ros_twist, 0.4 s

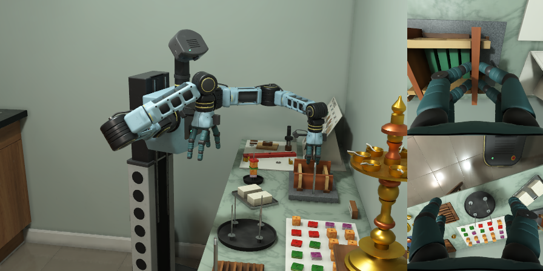R 320 -328 294, 0 0 -100, 0 100 0, 112, tips 19 -66 131, 19 66 131, -19 66 131, -19 -66 131. L 538 258 105, -2 4 -100, -30 95 4, 5, tips 19 11 129, 19 -10 130, -19 -11 130, -19 10 130. Base. Camera 969 -1607 776, -43 85 -29, 89 45 0

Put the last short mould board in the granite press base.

right_twist: {linear: {x: 0.000, y: 0.000, z: 0.000}, angular: {x: 0.00, y: 0.00, z: 0.00}}
right_gripper: {position: 0.112}
right_thumb: {thumb_x: 0.000, thumb_y: 0.000, thumb_z: 0.000}
right_index: {index_x: 0.000, index_y: 0.000, index_z: 0.000}
right_middle: {middle_x: 0.000, middle_y: 0.000, middle_z: 0.000}
right_ring: {ring_x: 0.000, ring_y: 0.000, ring_z: 0.000}
left_twist: {linear: {x: -0.002, y: 0.001, z: -0.025}, angular: {x: -0.07, y: -0.01, z: 0.00}}
left_gripper: {position: 0.000}
left_thumb: {thumb_x: 0.000, thumb_y: 0.000, thumb_z: 0.000}
left_index: {index_x: 0.000, index_y: 0.000, index_z: 0.000}
left_middle: {middle_x: 0.000, middle_y: 0.000, middle_z: 0.000}
left_ring: {ring_x: 0.000, ring_y: 0.000, ring_z: 0.000}
cmd_vel: {linear: {x: 0.000, y: 0.000}, angular: {z: 0.000}}
